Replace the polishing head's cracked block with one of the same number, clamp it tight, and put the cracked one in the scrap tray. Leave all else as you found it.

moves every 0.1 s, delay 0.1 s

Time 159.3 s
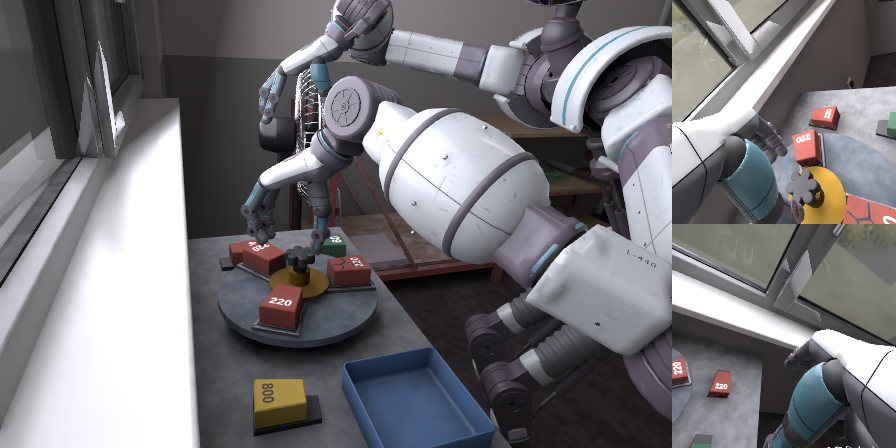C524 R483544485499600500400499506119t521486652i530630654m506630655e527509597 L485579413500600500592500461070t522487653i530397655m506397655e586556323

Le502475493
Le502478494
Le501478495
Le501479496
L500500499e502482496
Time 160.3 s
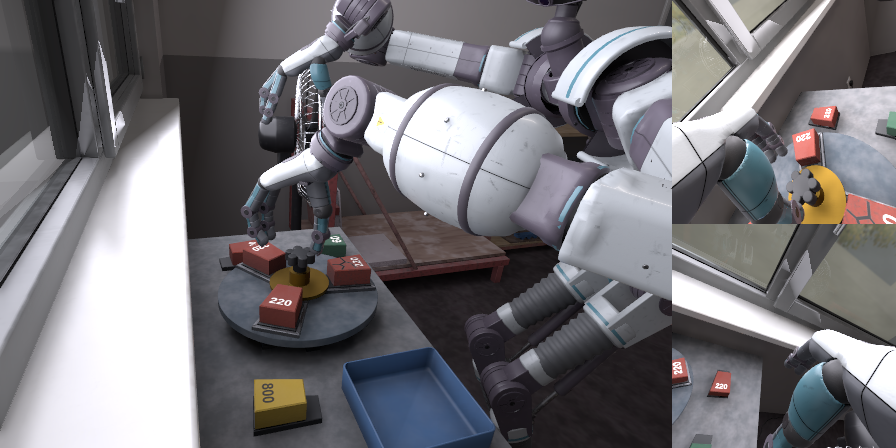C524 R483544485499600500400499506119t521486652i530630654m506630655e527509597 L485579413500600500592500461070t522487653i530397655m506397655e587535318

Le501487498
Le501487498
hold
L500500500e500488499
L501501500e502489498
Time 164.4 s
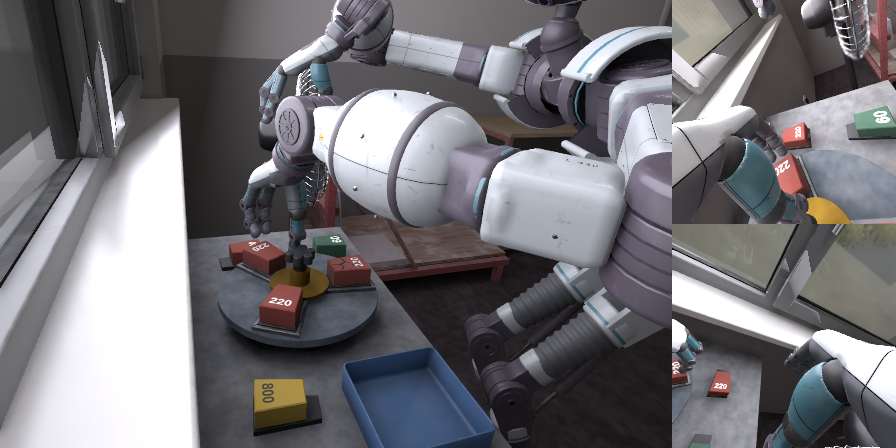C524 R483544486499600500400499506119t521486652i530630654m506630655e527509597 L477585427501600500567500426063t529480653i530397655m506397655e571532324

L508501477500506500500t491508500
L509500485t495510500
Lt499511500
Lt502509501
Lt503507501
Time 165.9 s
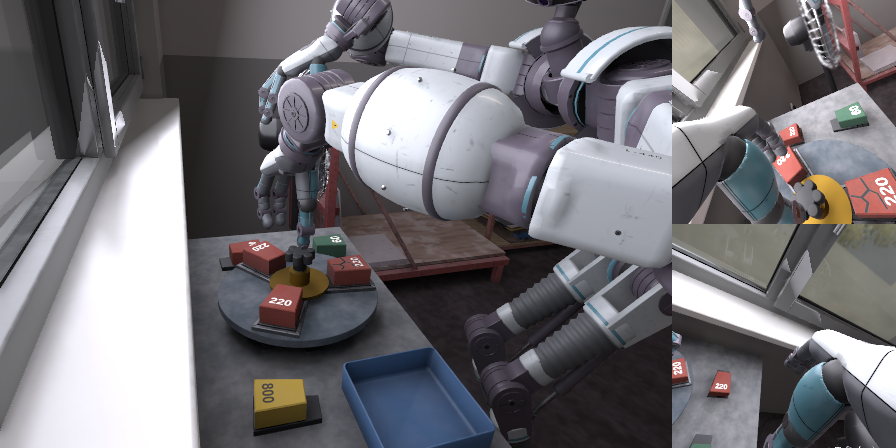C524 R483544485499600500400499506119t521486652i530630654m506630655e527509597 L489576420500600500551500414071t522489653i530397655m506397655e583528319

L545521506500513499500
L541527503501512499500
L535527502501511499500t500499500i500501500m500502500
L524526501500508499500t500495500i500505500m500505500
L512524501500504499500t500492500i500508500m500508500
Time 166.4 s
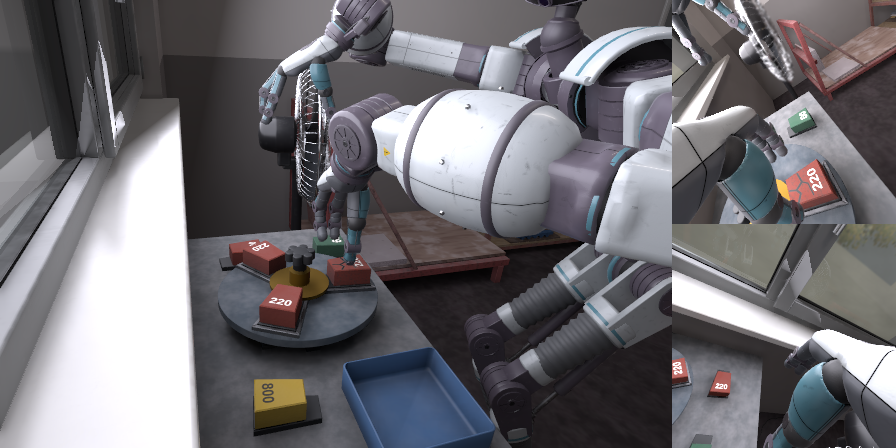C524 R483544485499600500400499506119t521486652i530630654m506630655e527509597 L507586422499600500534500406070t521488653i530397655m506397655e592527315

L504523501t500489500i500510500m500510500
L501520500t500489500i500511500m500511500
L500513500t500490500i500511500m500511500
Lt500503500i500501500m500505500
Lt500495499i500506499m500501499
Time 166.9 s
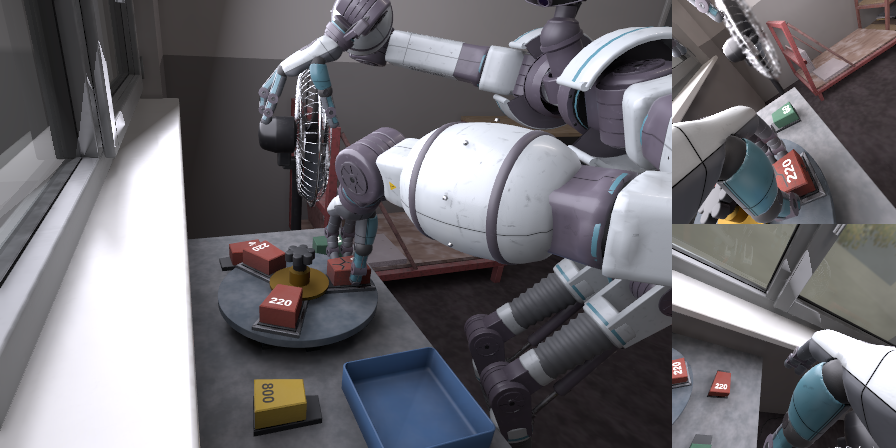C524 R482544485499600500400499506119t521486652i530630654m506630655e527509597 L511596422500600500531500405045t521476654i530409655m506411655e593529315

Lt502479496i500514497m500505498
Lt503465491i500523494m500510497
Lt504462489i500525492m500511496
Lt504462488i500527492m500513496
hold
Li499527492
L499499500501500498500
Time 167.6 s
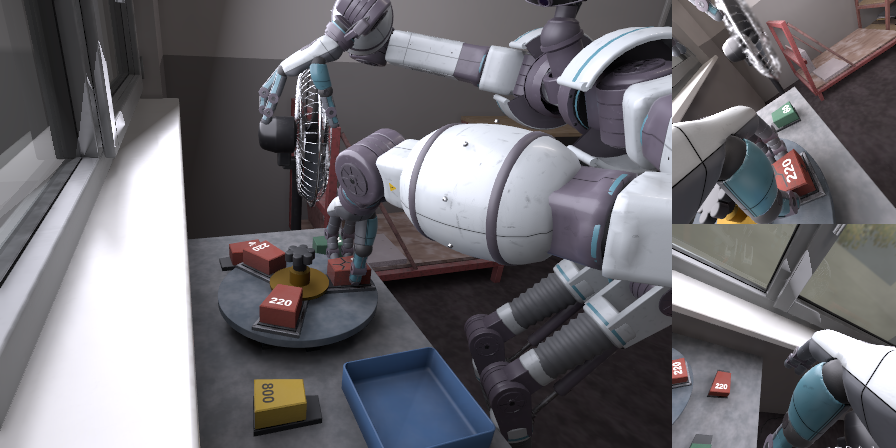C524 R483544485499600500400499506119t521486652i530630654m506630655e527509597 L511596422500600500531500405042t521475653i530411655m506413654e593529315

L497498499502500494500
L495496498503500491500
L495495498504500489500
L499495499504500490500
L506497502502500493500
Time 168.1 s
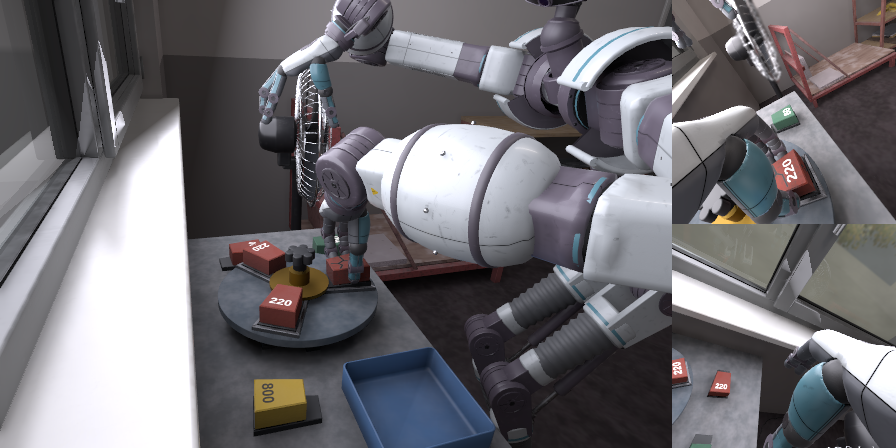C524 R483544485499600500400499506119t521486652i530630654m506630655e527509597 L510594422512599504531500405042t521475653i529411655m505413654e590530316

L512496504
L515494505
L512486507500500501500t504463489
L507476508499500503500
L496473516499500504500
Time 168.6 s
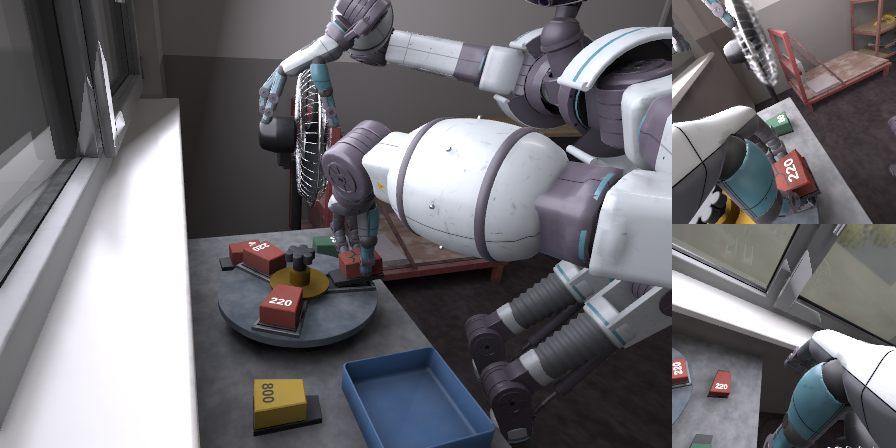C524 R483544485499600500400499506119t521486652i530630654m506630655e527509597 L515589424515599505530500405042t521475653i529411655m505413654e591529316

L483482529499500504500t504464490i500526493e470502509
L472495541499500503500e452510516
L467503546499500502500e444512522
L466507547499501503500t503465490i500525493m501511497e444513525
L467507547499501503500
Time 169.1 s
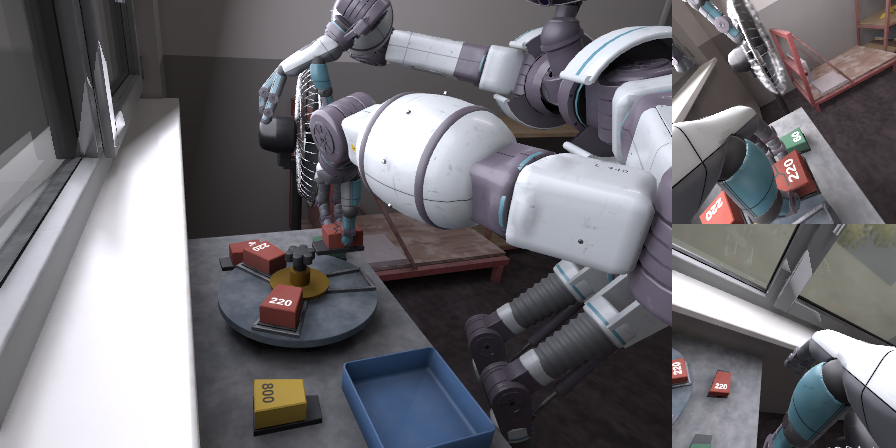C524 R482544485499600500400499506119t521486652i530630654m506630655e527509597 L503586443510599503530500405042t521475653i530412655m506413654e570533325

L468507546499500504500t503466491
L467506546499500504500i499524494
L467507546
L466507547499500503500t503467491i500523494e455510536
L467510546499500504500e458507537
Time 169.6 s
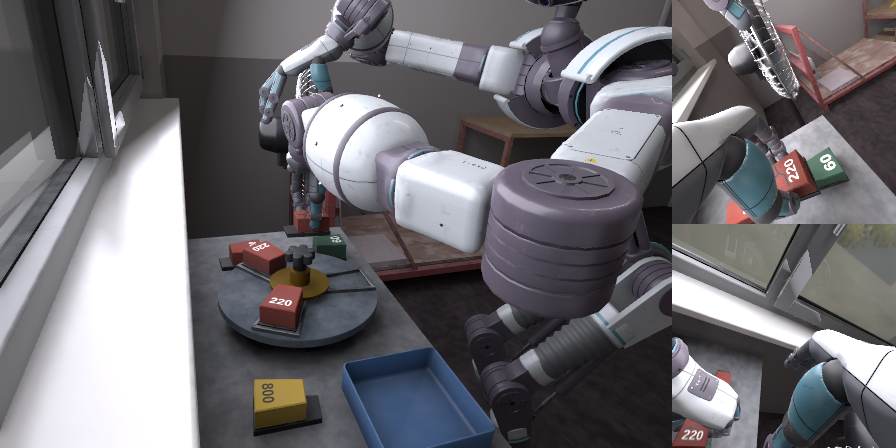C524 R483544485499600500400499506119t521486652i530630654m506630655e527509597 L490590464506600501530499405042t521475653i529412655m506413654e550539338

L468513545499500505500e462508537
L473523537t503468492i499522494m500510497e470513533
L480534527500500503500e481518525
L488539515e491519516
L496535506e499516507
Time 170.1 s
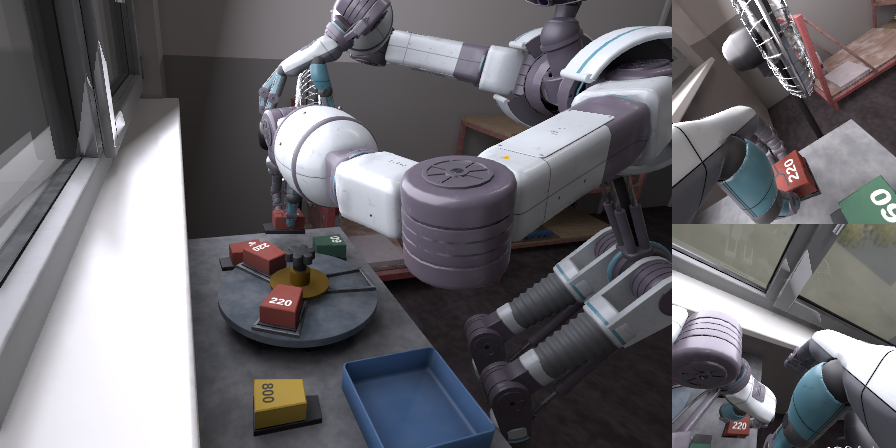C524 R482544485499600500400499506119t521486652i530630654m506630655e527509597 L477601483502600500530499404042t521475653i530412655m506413655e534544356

L499523501
L501514499500500501500
L500507499t502484497i500511497m500505498
L501503499t500499500i500499500m500499500
Lt500500499
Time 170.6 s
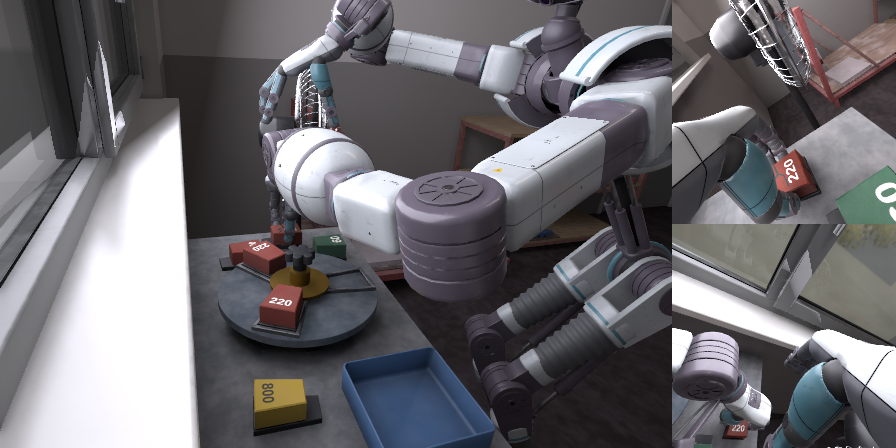C524 R483544485499600500400499506119t521486652i530630654m506630655e527509597 L476609484500600500530500404043t521476653i530412655m506413654e534549358

Lt500500499i500499500m500499500
L500502500t501500500i500499500m500499500
Lt500500501m500499500
Lt500504500i500495500m500495500
Lt500506500i500493500m500492500
L499493499t500508500i500491500m500490500
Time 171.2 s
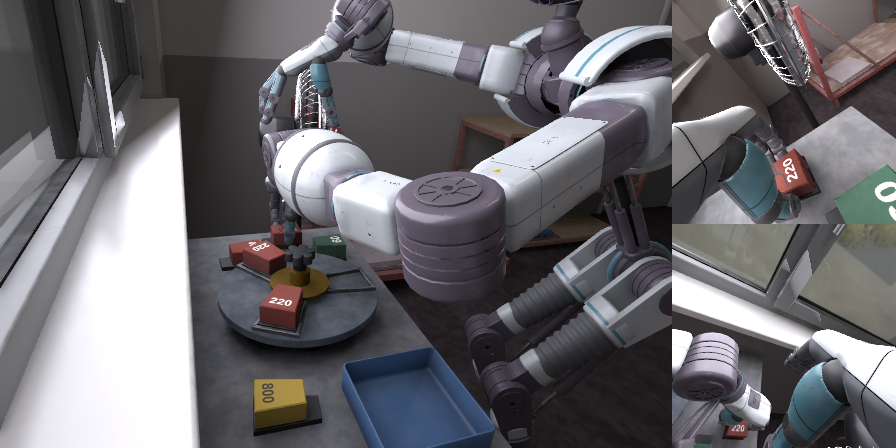C524 R483544485499600500400499506119t521486652i530630654m506630655e527509597 L476610484500600500530500404050t521479653i530408655m506410655e534549358

L498483497t500507500i500491500m500490500
L491478486t500504500i500494500
L482482473500498500500
L475487462500497500500e510489485
L473491459500497500500e510490486
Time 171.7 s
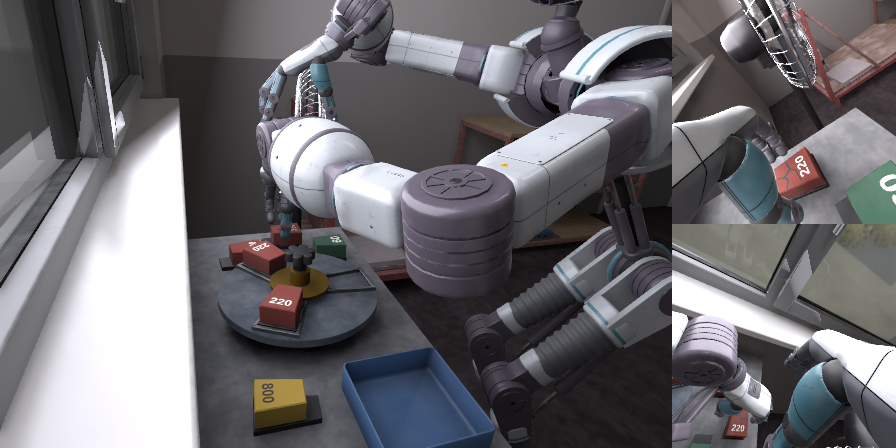C524 R483544485499600500400499506119t521486652i530630654m506630655e527509597 L473603479500600500530500405070t521488653i530397655m505397655e535547356

L474492461500497500500
L477493465
L481494472500498500500
L486496480
L492498489
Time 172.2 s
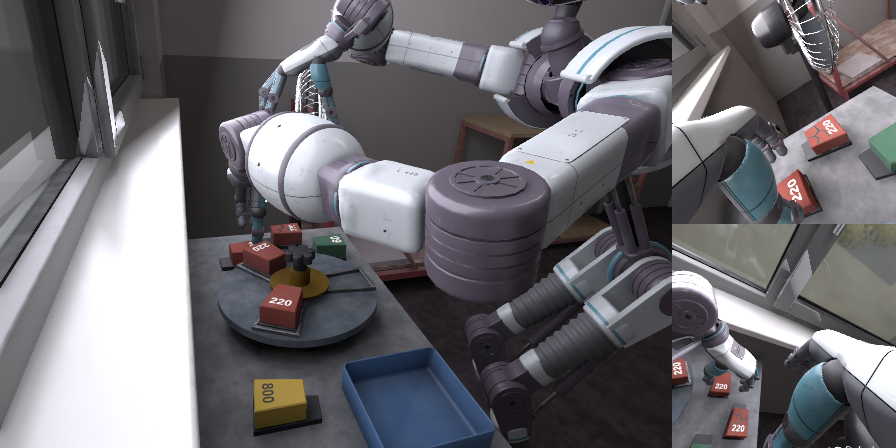C524 R483544485499600500400499506119t521486652i530630654m506630655e527509597 L460599462500600501534501406070t521488653i530397655m505397655e539544350

L497499495
hold
hold
hold
L500507501499499501500t501496500i500501500m500503500
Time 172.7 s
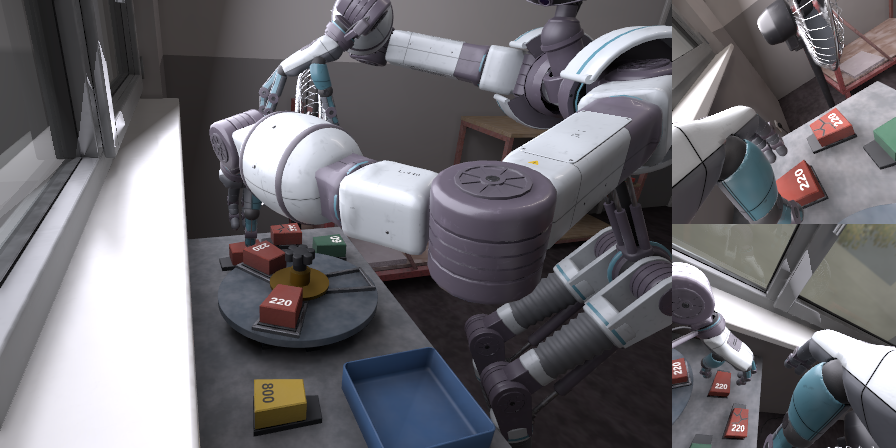C524 R483544485499600500400499506119t521486652i530630654m506630655e527509597 L458598459500600501535500406070t521488653i530397655m505397655e540543349

L500515501t501492500i500505500m500506500
L501521502500499500500t500489500i500508500m500509500e501507501
L500521501t500489500i500510500m500510500e501507501
L500519501t500490500i500511500m500511500e500505501
L500517501500499500500t500491500i500511500m500510500
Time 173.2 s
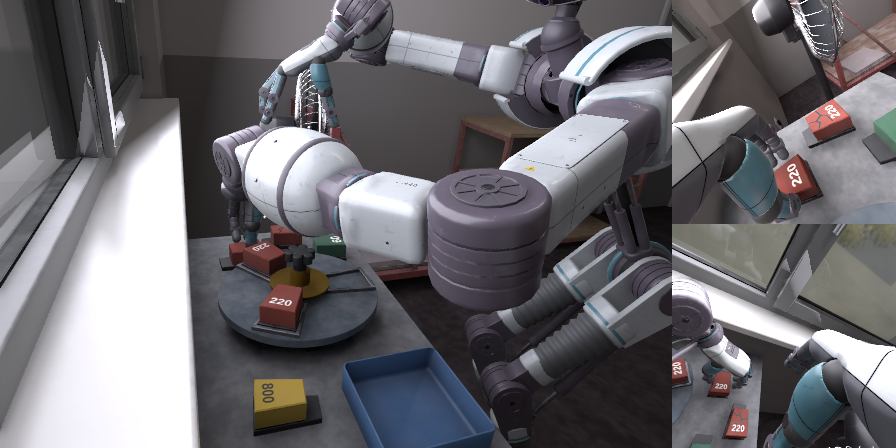C524 R483544485499600500400499506119t521486652i530630654m506630655e527509597 L458606459500600500536500407049t521476653i530406655m506408655e540546350

L500510501t500504500i500502500m500501500
Lt501488498i500509498m500503499
Lt503472493i500517495m501507497
Lt504461488i500523493m501511496
Lt504463489
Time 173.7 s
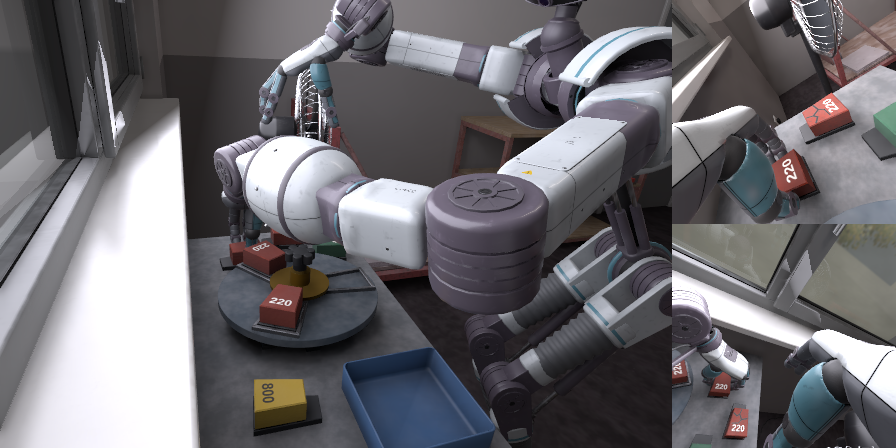C524 R483544485499600500400499506119t521486652i530630654m506630655e527509597 L458609459500600500537500407043t521475653i530411654m506412654e540547350

Lt504462488i499525493m500512496
Lt504462489
L503494501
L507482501500500499500
L517470501501501498500
L530463501502501497500
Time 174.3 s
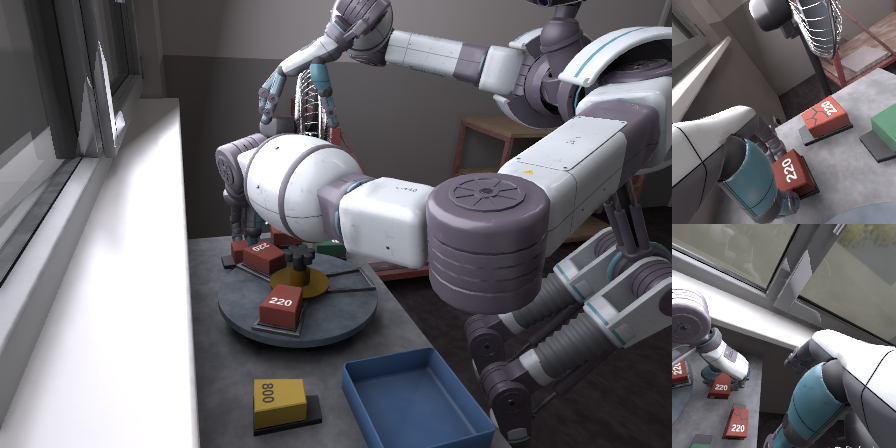C524 R482544485500600500400500506119t521486652i530630654m506630655e527509597 L460606460501600500537500407042t521474653i529411654m505412654e541545349

L541462498502501495500e517483481
L546464495502501494500e520482479
L547469487502501494500e526484476
L547477478502501493500e532490474
L544483469502502493500e538489471
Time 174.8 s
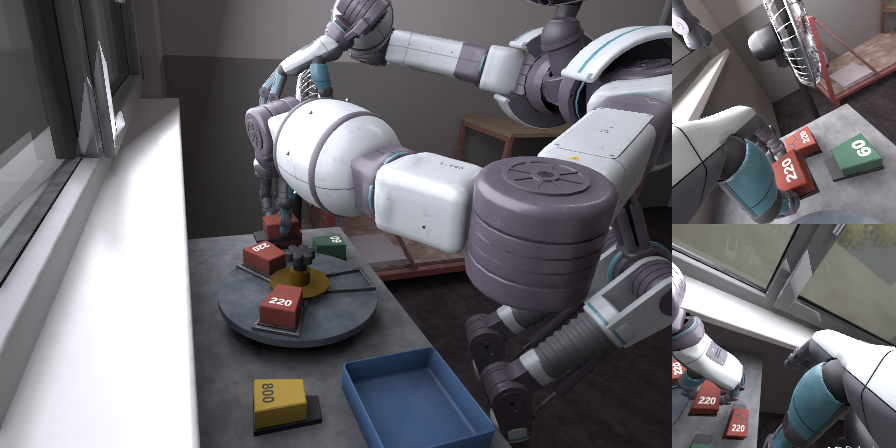C524 R483544485499600500400499506119t521486652i530630654m506630655e527509597 L479590457507600503535500406042t521474653i529411654m505412654e549539340

L543489463503502493500
L542492459502501494500
L542493458502501494500
L541495459502501493500
L540497460502501493500
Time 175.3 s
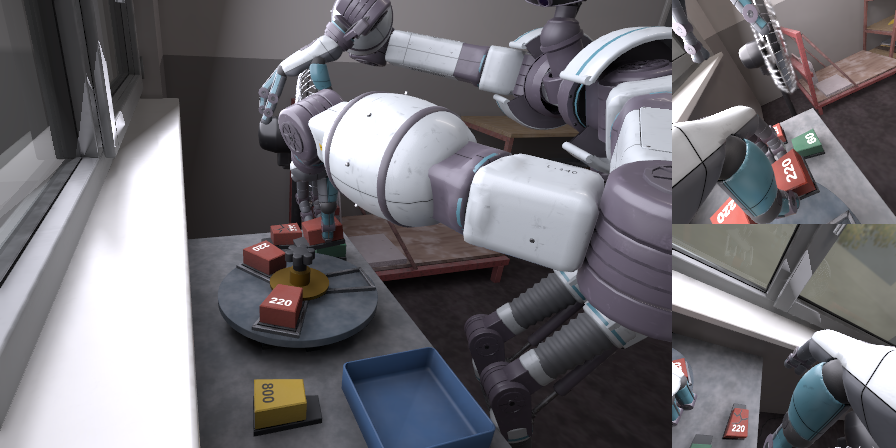C524 R483544485499600500400499506119t521486652i530630654m506630655e527509597 L502584436518598506533500406042t521474653i529411654m505412654e575533322

L535502466502501494500
L526511476501501495500
L515513487501501496500
L506509495
hold
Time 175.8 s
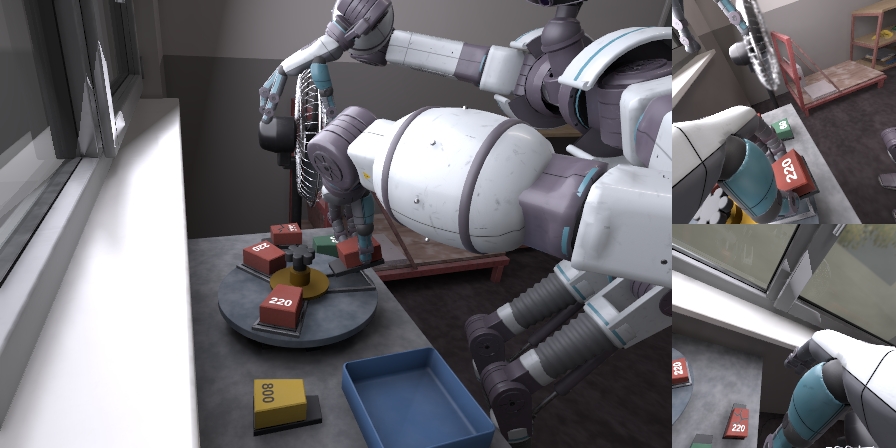C524 R483544485499600500400499506119t521486652i530630654m506630655e527509597 L515587424525597508532500405042t521474653i529411654m505412654e588531317

hold
hold
L497502499501500495500
L494505498503501491500e487504504
L492507498504501488500e482505506
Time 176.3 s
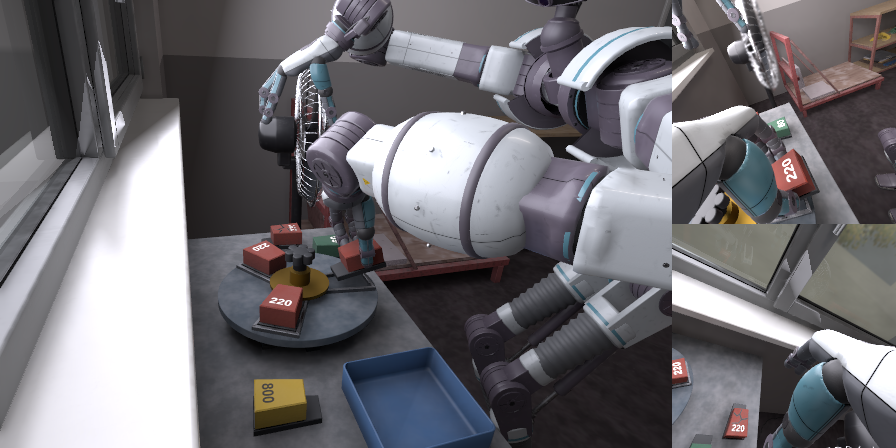C524 R483544485499600500400499506119t521486652i530630654m506630655e527509597 L514588423529595509531499405042t521474653i529411654m505412654e586532318

L491507498505501488500
L490506497505500487500
L489505496504500487500
L489503496502500492500
L491504496
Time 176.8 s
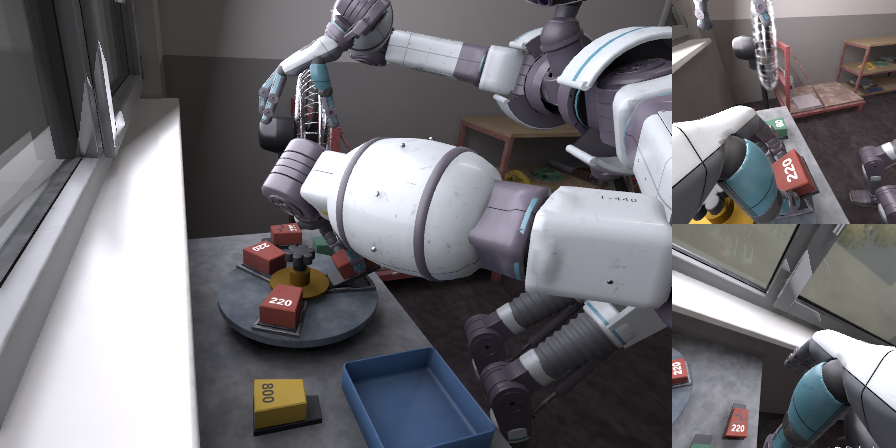C524 R483544485499600500400499506119t521486652i530630654m506630655e527509597 L511590422549586515530500405042t521475653i529411654m506413654e577536322

L495505497498500506500
L498506499495500512500
L500507499494500516500
L500508499494500516500
L499509498494500516500
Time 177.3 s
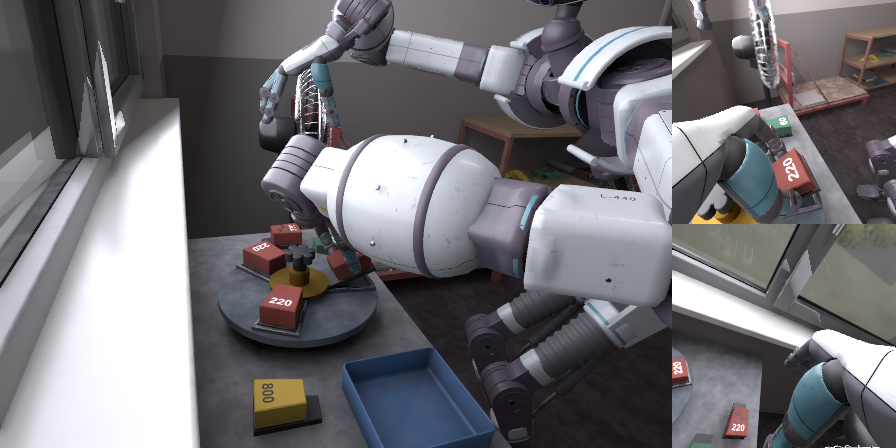C524 R483544485499600500400499506119t521486652i530630654m506630655e527509597 L509591422538592512530500404042t524475653i530411654m506413654e580534320

L499509499494499516500
L501508500494499516500
L504507501495500515500
L504507502495500513500
L504507502496500511500
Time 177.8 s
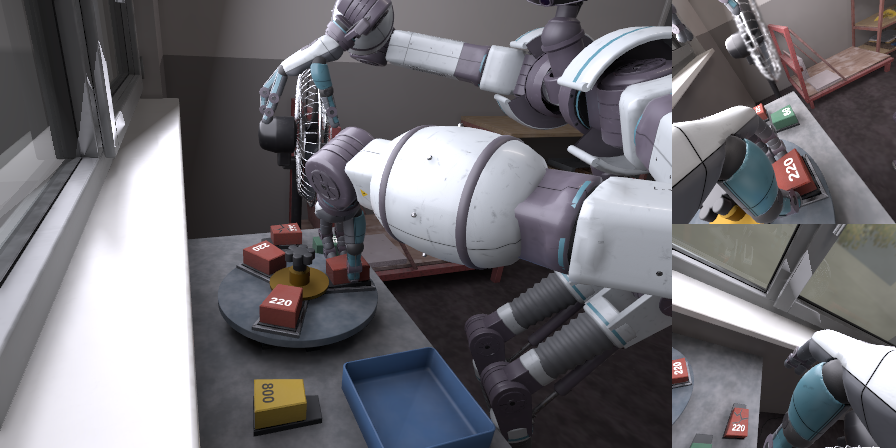C524 R483544485499600500400499506119t521486652i530630654m506630655e527509597 L509595422513599503530499405042t523475653i529411654m506413654e588532317

L502504502498500507500t501462488m500511497
L501504501
hold
hold
Lt500480496i500513498m501506499
Lt501500500i500500501m500501500
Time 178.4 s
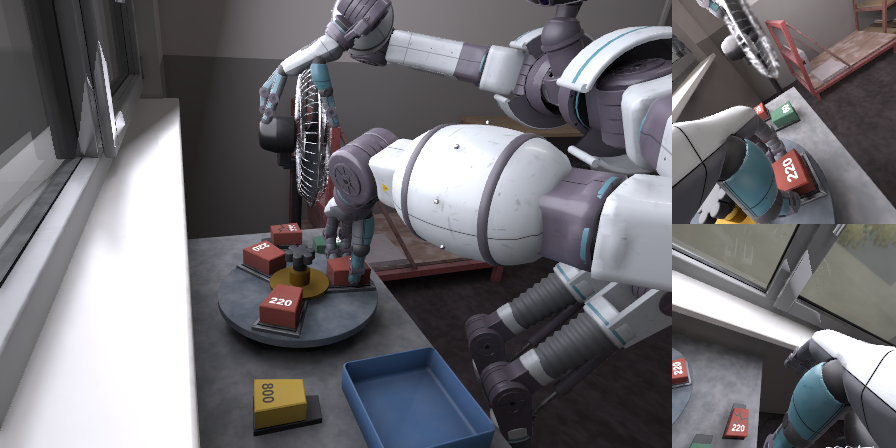C524 R483544485499600500400499506119t521486652i530630654m506630655e527509597 L510596422503600500530499405043t522475653i529411655m505413654e591531316

Lt500501500i500499500m500499500
L500502500
L499490500t500499500i500499500m500499500
L496476499500499501500t500499500i500499500m500499500
L486467496500493501500t500504500i500495500m500495500
L474466492500486501500t500507500i500492500m500491500e497492500
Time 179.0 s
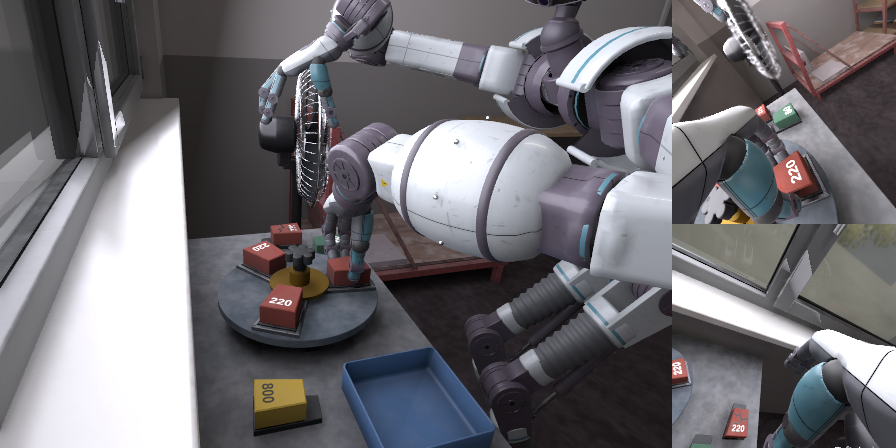C524 R483544485499600500400499506119t521486652i530630654m506630655e527509597 L509591422502600500531499405047t522478653i529409655m505411654e591529316

L465471488500482501500t500508500i500490500m500489500e492492502
L460476486500481501500t500507500i501491500m500490500
L460485486500481501500i501495500
L460490486499482501500t500502500i500499500
L467496488499486501500
